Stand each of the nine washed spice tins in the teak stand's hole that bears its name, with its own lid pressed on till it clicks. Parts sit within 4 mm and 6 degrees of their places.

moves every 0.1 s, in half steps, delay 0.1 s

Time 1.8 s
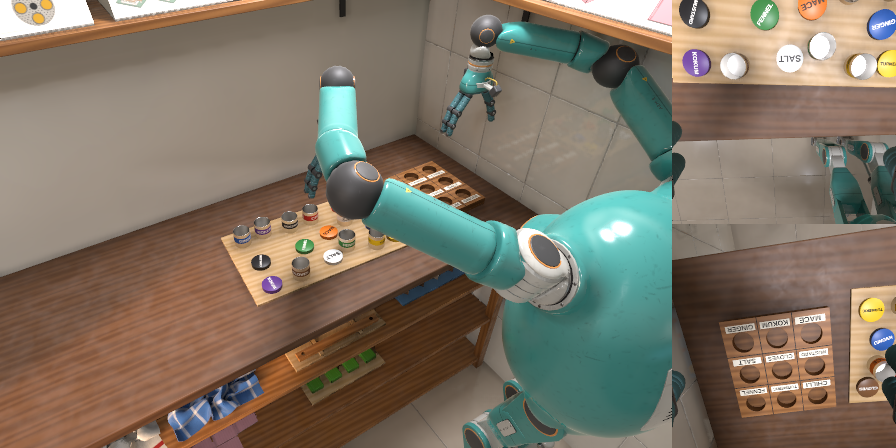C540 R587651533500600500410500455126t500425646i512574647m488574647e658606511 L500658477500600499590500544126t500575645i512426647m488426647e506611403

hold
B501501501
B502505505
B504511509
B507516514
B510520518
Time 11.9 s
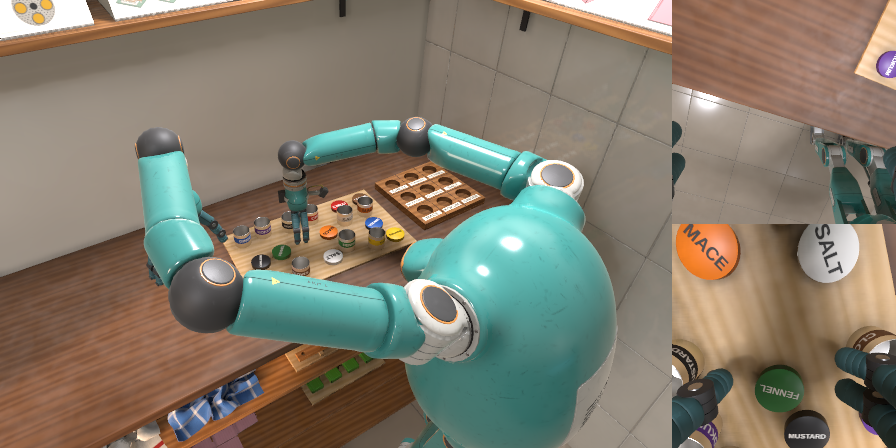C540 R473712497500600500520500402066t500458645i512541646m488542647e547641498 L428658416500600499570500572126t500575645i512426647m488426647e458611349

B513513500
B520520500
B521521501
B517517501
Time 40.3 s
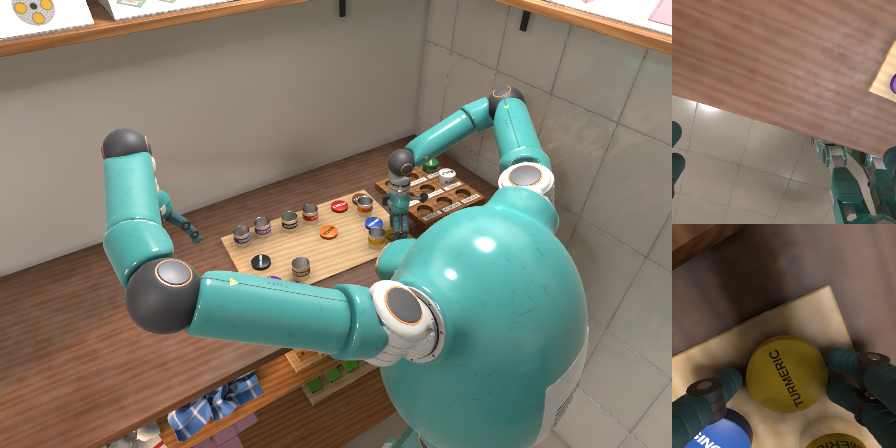C540 R542729514500600499512499401056t500463646i512536647m488536646e607636529 L415658416500600499570500572126t500575645i512426647m488426647e445611349

hold
R500502500502500500500t500504500i500496500m500496500
Rt500505500i500495500m500495500
Rt500505500
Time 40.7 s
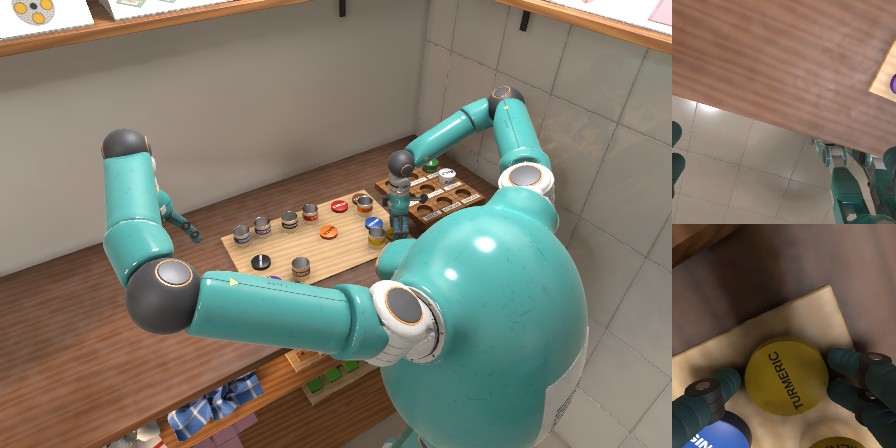C540 R542729513500600500512500401055t500464646i512536647m488536647e607637529 L415658416500600499570500572126t500575645i512426647m488426647e445611349

Rt500505500i500495500m500495500
Rt500501500i500495500m500495500
Ri500499500m500499500
Rt500509498i500494499m500494499
Rt500519495i500487497m500488497
R502498502t500525492i500482496m500482496
R502486502500498500500t500523493i500482496m500482496
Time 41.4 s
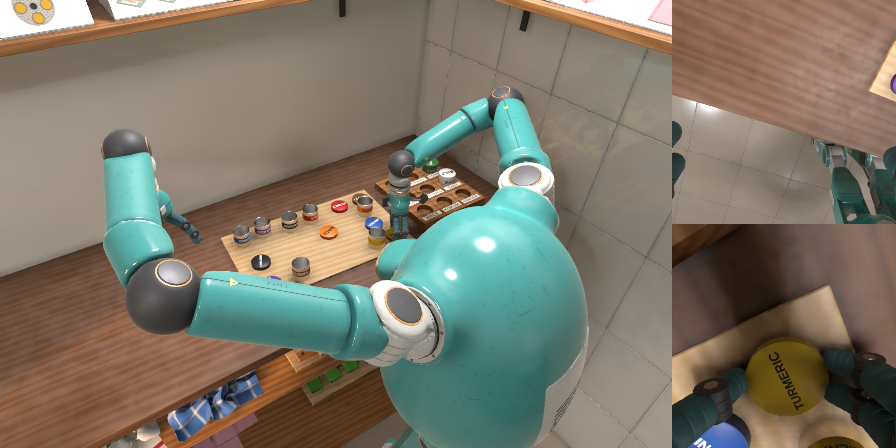C540 R542729513500600500512500401047t500469645i512533646m488533646e607637529 L415658416501600499570500572126t500575645i512426647m488426647e445611349

R500470500500496500500t500523493i500481496m500481496
R498452498500492500500
R493440495500490500500e505466495
R476432484500490500500
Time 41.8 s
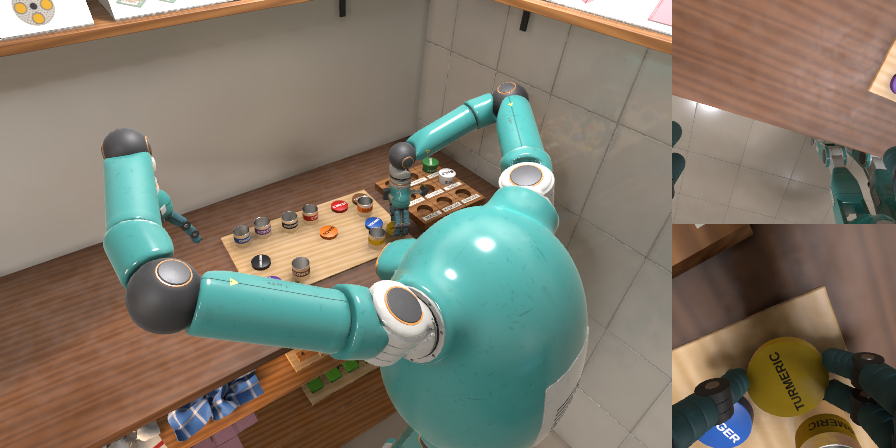C540 R542721513500600500516500401045t500469645i512532646m488533646e609634528 L415658416500600499570500572126t500575645i512426647m488426647e445611349

R458438473500488500500
R446462467500488500500
R447490465500488498500
R460504473500490500500
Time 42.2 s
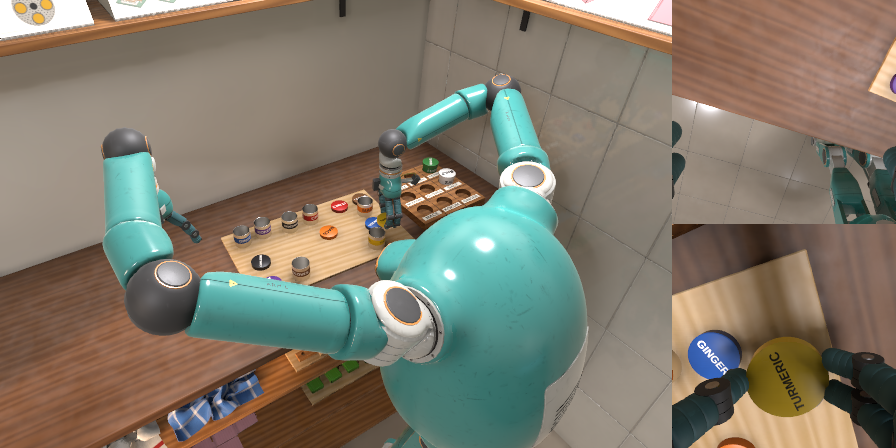C540 R533711507500600500524500403045t500469645i512532646m488533646e603629528 L415658416500600499570500572126t500575645i512426647m488426647e445611349

R474506484500492500500
R487504492
hold
R500500500500500502500
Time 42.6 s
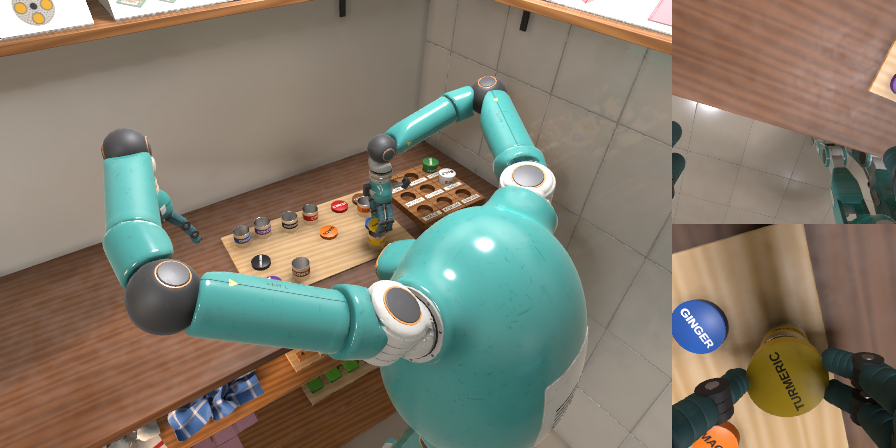C540 R528712504501600500529500404045t500469645i512532646m488533646e595630528 L415658416500600499570500572126t500575645i512426647m488426647e445611349

hold
R500502500
R500512500
R498522502
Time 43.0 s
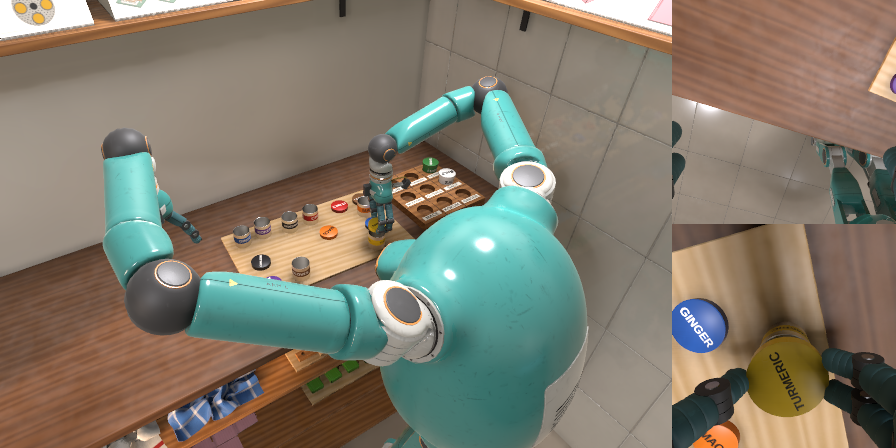C540 R528712504500600500529500404045t500469645i512532646m488533646e595630528 L415658416500600499570500572126t500575645i512426647m488426647e445611349

R498524502
R500520500
R500518500
R500518500
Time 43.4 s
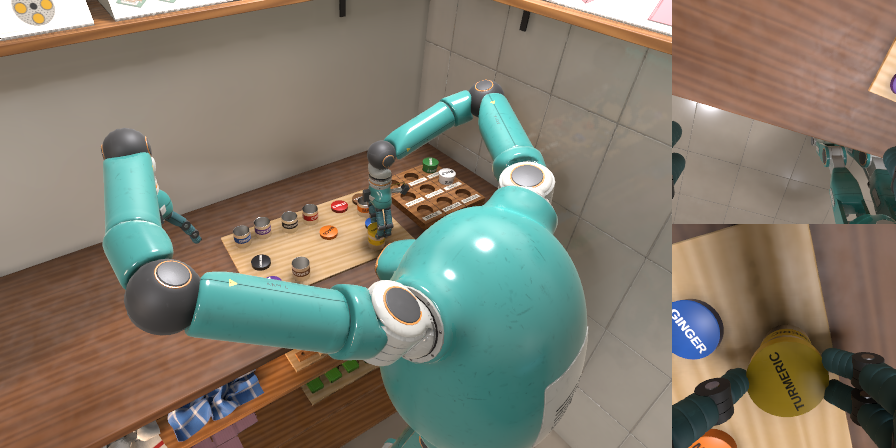C540 R527717504500600500529500404045t500469645i512532646m488533646e594632529 L415658416500600499570500572126t500575645i512426647m488426647e445611349

R500520500
R500520500
R500518500
R502520500
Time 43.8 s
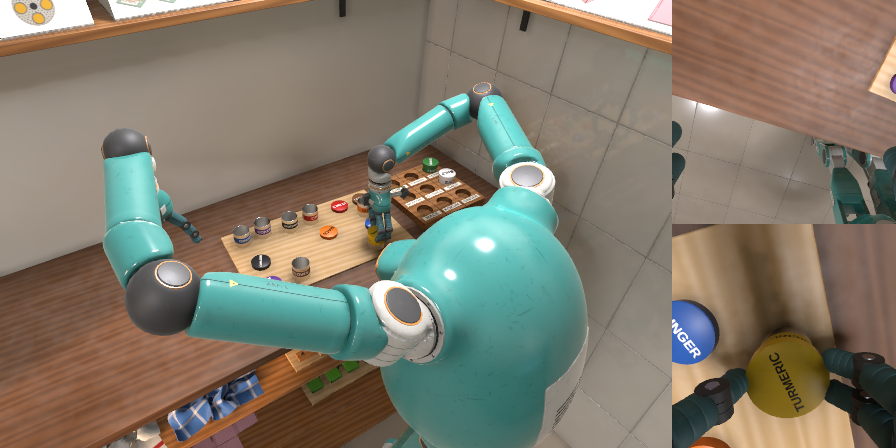C540 R527720504499600500529500404046t500469645i512532646m488532646e593634529 L415658416500600499570500572126t500575645i512426647m488426647e445611349

hold
hold
hold
hold
R501500504e498492498
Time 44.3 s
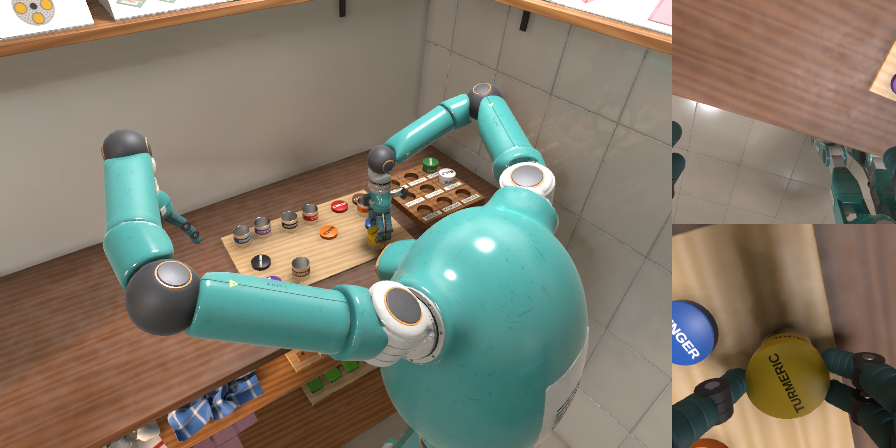C540 R527720504499600500529500404045t500469645i512532646m488532646e593634529 L415658416501600499570500572126t500575645i512426647m488426647e445611349

R504484511
R513472530
R524464550
R533466572
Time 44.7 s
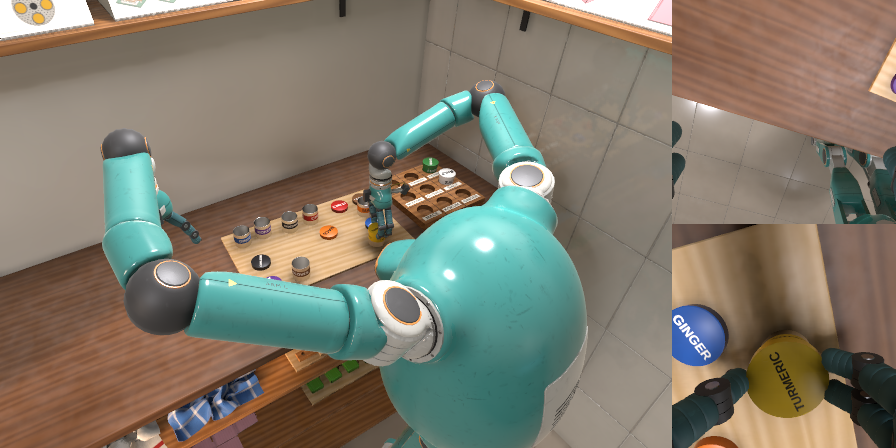C540 R529717508500600500529500404045t500469645i512532646m488533646e596632529 L414658416501600499570500572126t500575645i512426647m488426647e445611349

R539474587
R542486592
R543492596
R542496594e535496493
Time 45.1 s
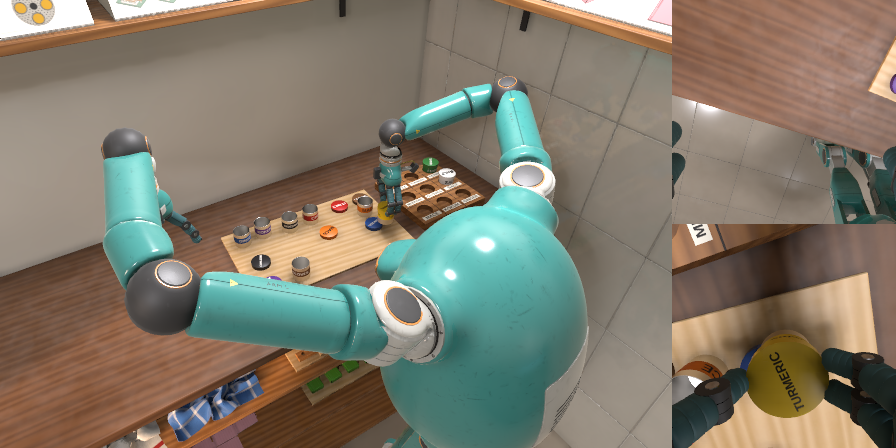C540 R537711526500600500529500404045t500469645i512532646m488533646e609630527 L415658416500600499570500572126t500575645i512426647m488426647e445611349

R541498596500500500500
R541500596
R543500596
R544500594
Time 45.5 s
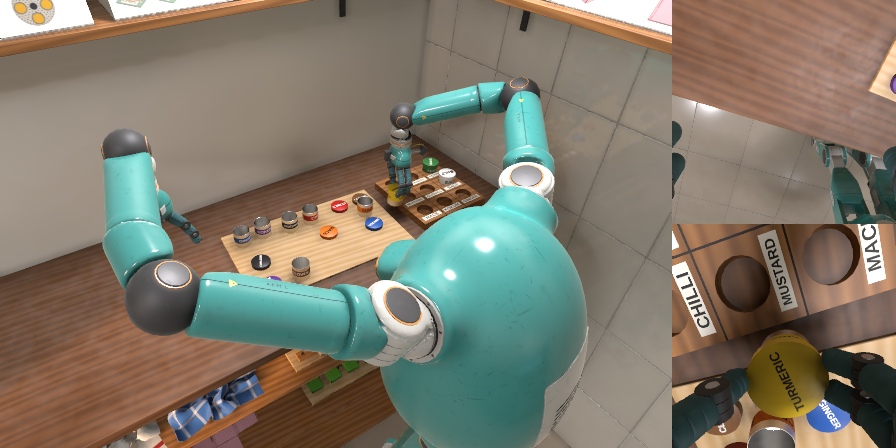C540 R546711547500600500529500404045t500469645i512532646m488533646e615630526 L415658416500600499570500572126t500575645i512426647m488426647e445611349

R542500594
R542502594
R540502593500500500500
R535502583
